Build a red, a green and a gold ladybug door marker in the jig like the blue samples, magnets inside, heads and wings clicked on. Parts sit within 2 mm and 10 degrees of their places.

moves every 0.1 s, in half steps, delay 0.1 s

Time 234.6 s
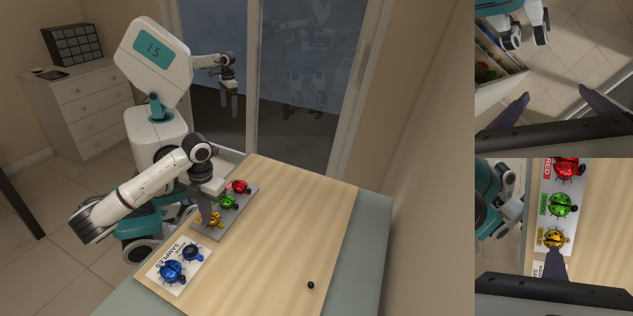C535 R477655384502600501587499451000e416621353 L485649565500600500456500590128e419600595

R498504500
R500502502
hold
R498502500500498502500
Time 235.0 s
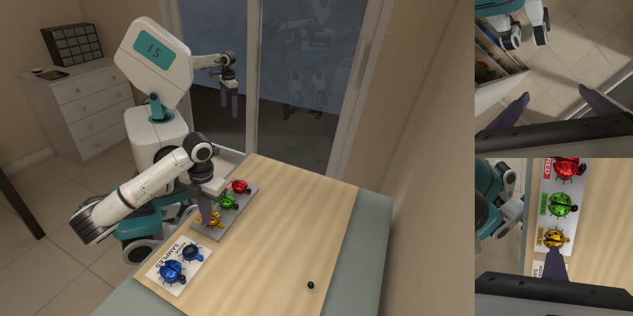C535 R477654384501600500587499451000e416620353 L486649565500600500456500590128e419600595

hold
hold
R502480500500500502536
R508462495500498502500
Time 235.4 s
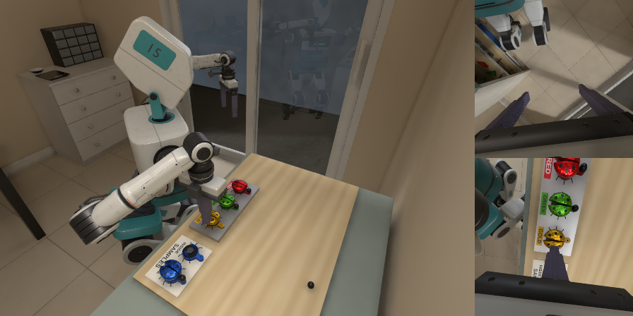C535 R477653384500600500587500451000e417619353 L486649565500600500456500590128e419600595

R538464477500492500500e535472495
R567476457500484500500e551474490
R588486446500478500500e561474489
R595494441500472500500e552454502
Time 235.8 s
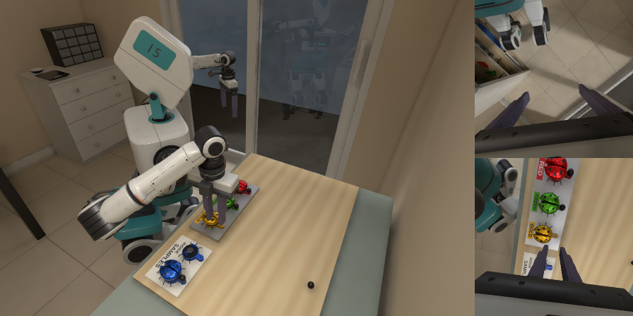C535 R490647376500600501592501461036e427613351 L486649565500600500456500590128e419600595

R597498437498468498500e549446510
R599500437498466498500e557450510
R601502437498464498500e565456511
R599502437498464498500e571458515
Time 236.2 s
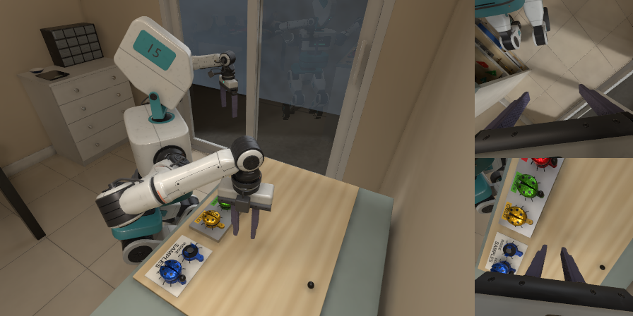C535 R511646363499600501599501485036e441602353 L486649565500600500456500590128e419600595

R599500439498464498500e577460520
R601500437498464498500e587478517
R601504437498466496500e597502511
R599510439498470496500
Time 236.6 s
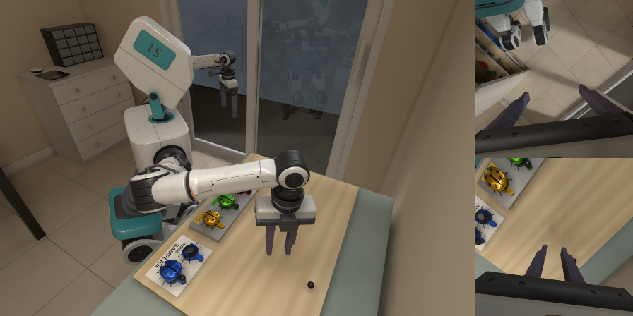C535 R532646350499600501599501511036e460598357 L486649565500600500456500590128e419600595

R586516446498476498500
R570524455498482498500
R546530469498488498500
R527530484498492498500
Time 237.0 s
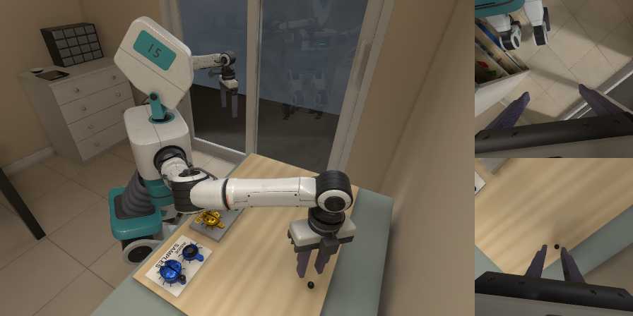C535 R547651340499600501597501525036e477602360 L486649565500600500456500590128e419600595

R513522493
R504512498
R502506500
hold
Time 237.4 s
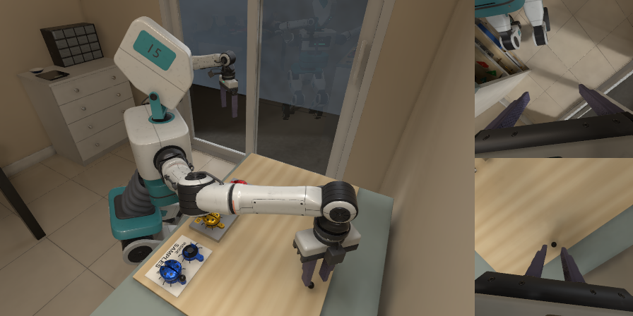C535 R548655339500600500596500527036e478603360 L486649565500600500456500590128e419600595

R500500500
hold
R500502500
R500520500
R498538502
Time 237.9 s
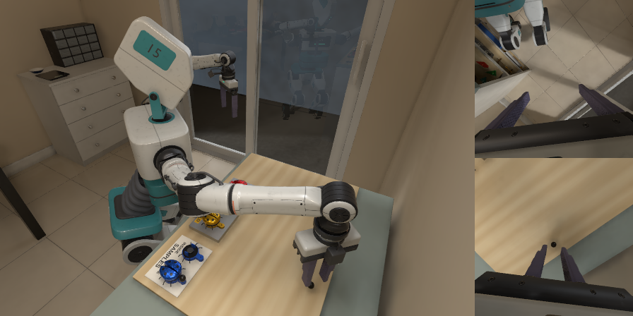C535 R548656339500600500596500527036e477604359 L486649565500600500456500590128e419600595

R498542502
R500534500500500500464
R500520500
R500510500
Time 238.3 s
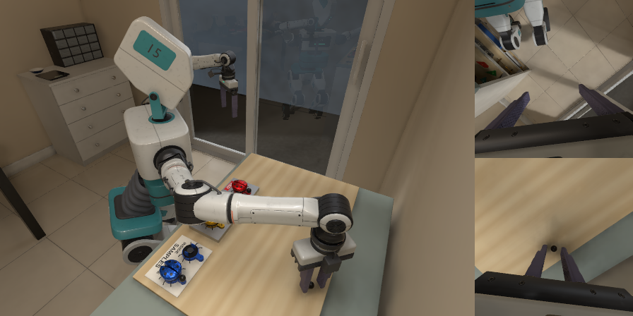C535 R548664340500600500596500527026e476607357 L486649565500600500456500590128e419600595

hold
hold
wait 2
R500476500
R496450504500496500500
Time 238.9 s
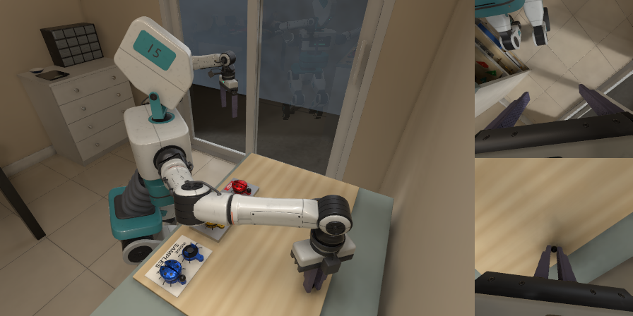C535 R548664340500600500596500527016e476607357 L486649565500600500456500590128e419600595

R477430518498488500500
R453426537498480500500
R426442557500472500500e418458494
R404468571502464500500e396466490
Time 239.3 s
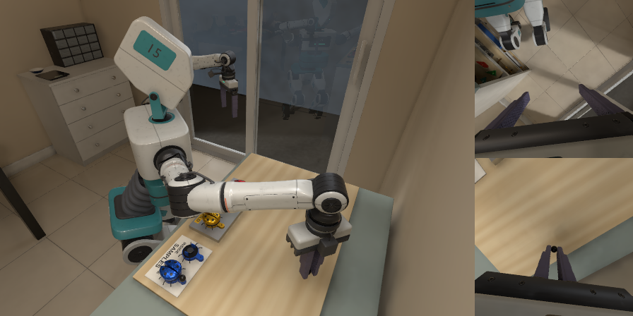C535 R541649345501600499593500537016e466599358 L486649565500600500456500590128e419600595

R394488578502460502500
R396498580502458502500
R396500580502456502500
R396500580504456504500
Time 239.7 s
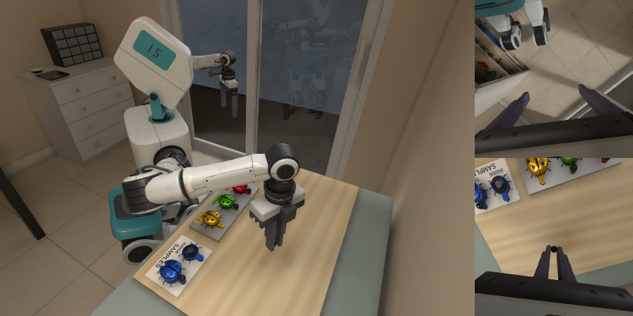C535 R519646362502600499577500563016e443598355 L486649565500600500456500590128e419600595

R394502580504458504500
R398506579502462502500
R409514569502470502500
R428522557502478502500
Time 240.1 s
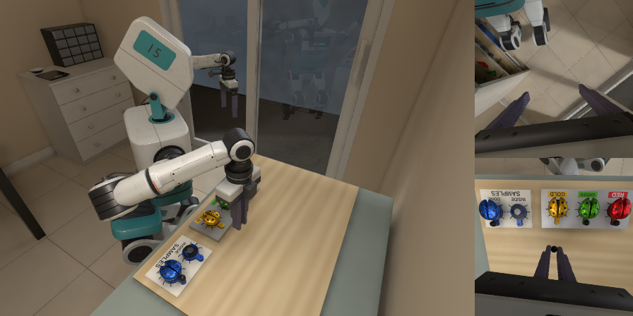C535 R497647379501600499556500583016e427604355 L486649565500600500456500590128e419600595

R457530535502488502500
R483534515
R498526504502498502500
R500514502
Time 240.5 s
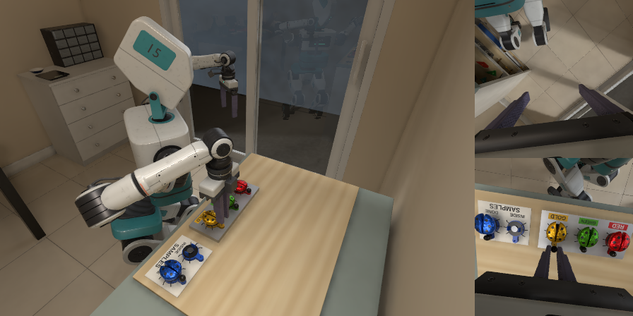C535 R489654385500600500549500587016e423608354 L486649565500600500456500590128e419600595

R500506500
hold
hold
R500500500
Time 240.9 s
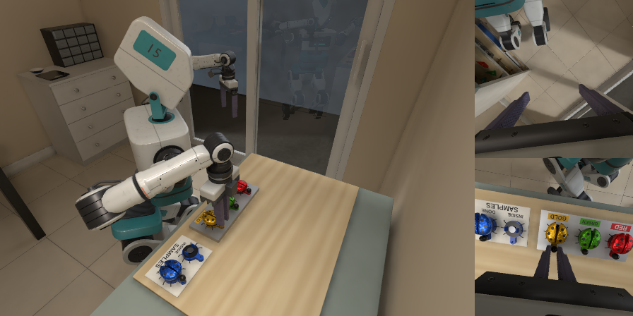C535 R489655385500600500549500587016e423608354 L486649565500600500456500590128e419600595

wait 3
R500502500500502500500
R500504500
R500508500
R500510500
R500512500
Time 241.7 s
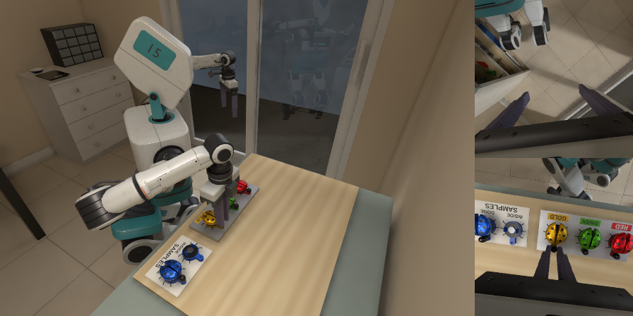C535 R489656385500600500549500587016e423609354 L486649565500600500456500590128e419600595

R500514500
R500512500
R500508500
R500504500
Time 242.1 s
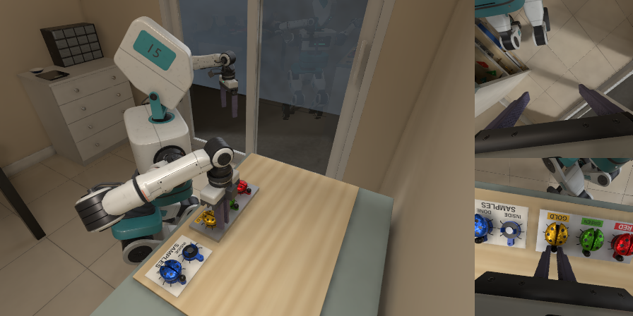C535 R489659385500600500549500587016e423610354 L486649565500600500456500590128e419600595

R500504500
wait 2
R500508500
R500512500
R500514500
R500516500
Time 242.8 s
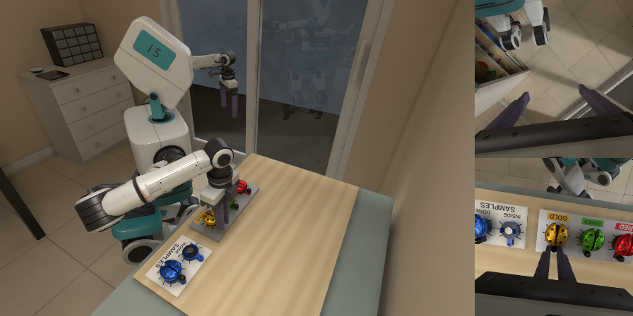C535 R489659385500600500550500587016e423610354 L485649565500600500456500590128e419600595

hold
R500514500
R500506500
R500498500
R500496500
R500494500
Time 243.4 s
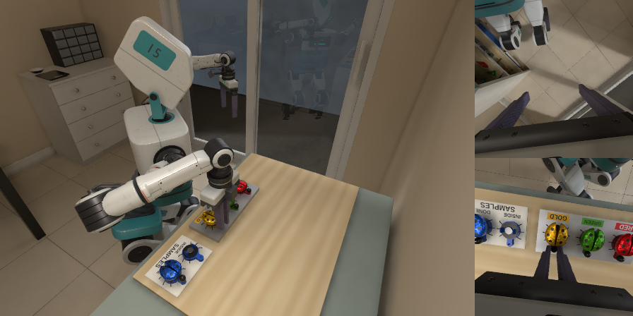C535 R489659385500600500549500587016e423610354 L486649565500600500456500590128e419600595

hold
hold
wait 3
R500504500
R500506500500500500511
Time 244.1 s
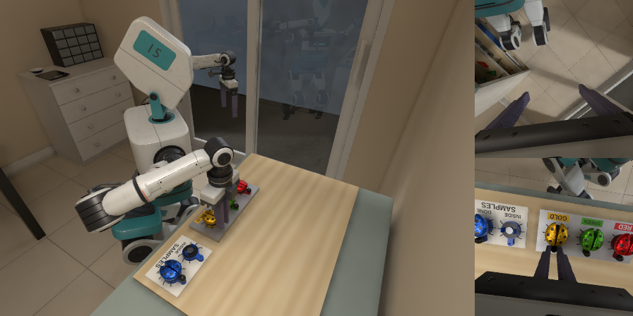C535 R489658385500600500549500587016e423610354 L486649565500600500456500590128e419600595

R500504500
R500502500
hold
hold
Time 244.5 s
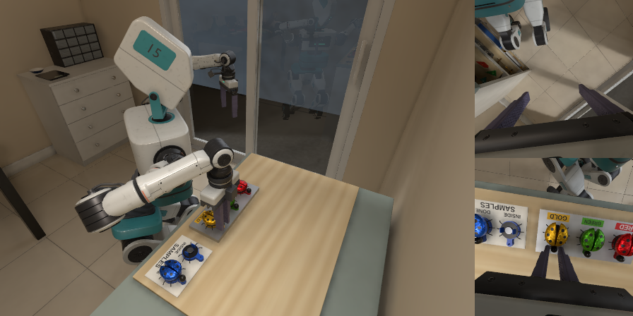C535 R489659385500600500549500587027e423610354 L486649565500600500456500590128e419600595

hold
R500498500
R500496500
R500492500
R500480500
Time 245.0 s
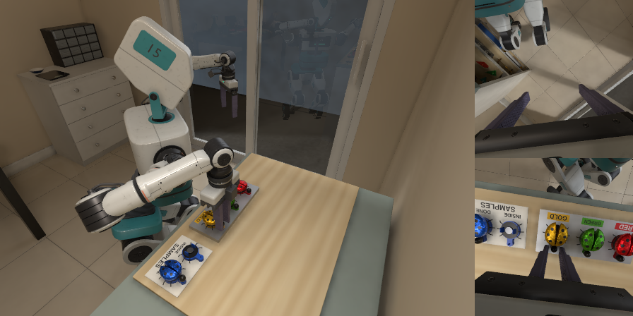C535 R489658385500600500549500587027e423610354 L486649565500600500456500590128e419600595

R500466500
R500444500
R500424500500500500540e509466511
R500420500500500500540e511460515
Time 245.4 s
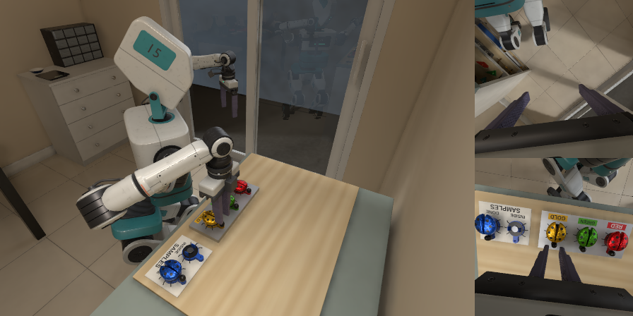C535 R489647385500600500549500587027e425605355 L486649565500600500456500590128e419600595

R500428500500500500540e511466513
R500446500500500500540
R500462500500500500540
R500476500500500500540
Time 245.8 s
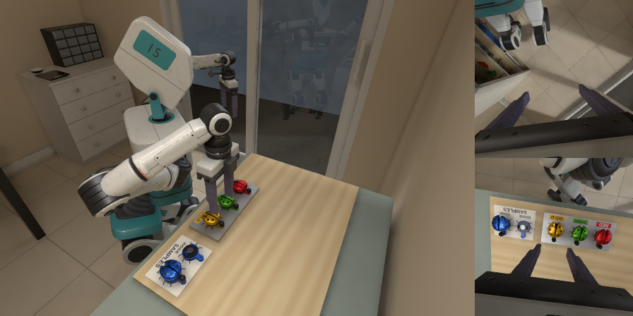C535 R489634385501600500549500587067e427600357 L486649565500600500456500590128e419600595

R498486500500500500540
R500494500500500500540
R500500500500500500527
hold
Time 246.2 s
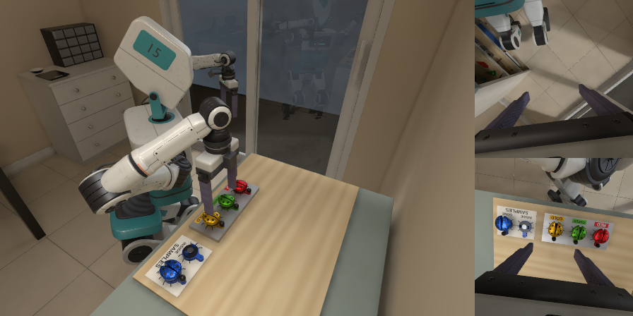C535 R489632385500600500549500587107e427599358 L486649565500600500456500590128e419600595

R500500500
hold
hold
hold
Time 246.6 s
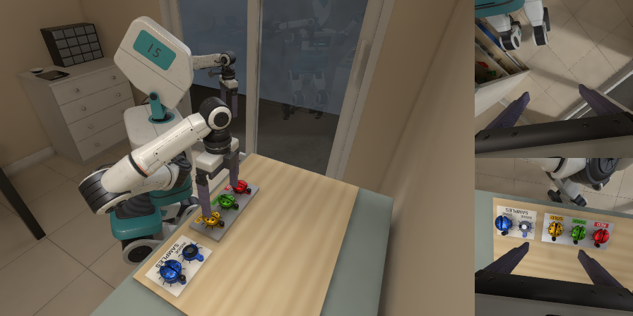C535 R489632385501600500549500587128e427599358 L486649565500600500456500590128e419600595

hold
hold
hold
hold
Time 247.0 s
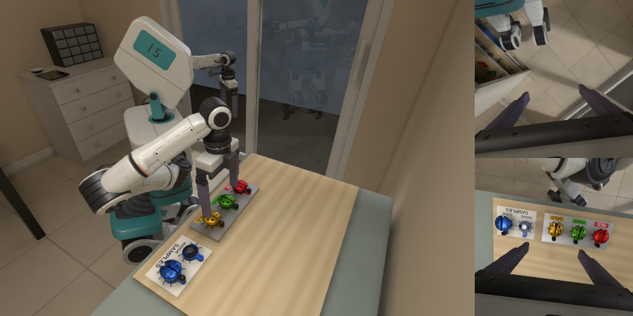C535 R489632385500600500549500587128e427599358 L486649565500600500456500590128e419600595

hold
hold
hold
hold
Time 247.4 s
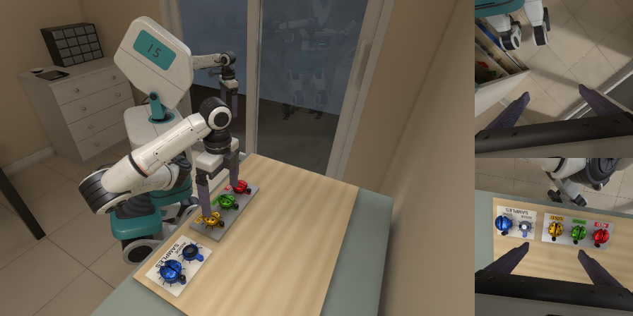C535 R489632385500600500549500587128e427599358 L486649565500600500456500590128e419600595

done
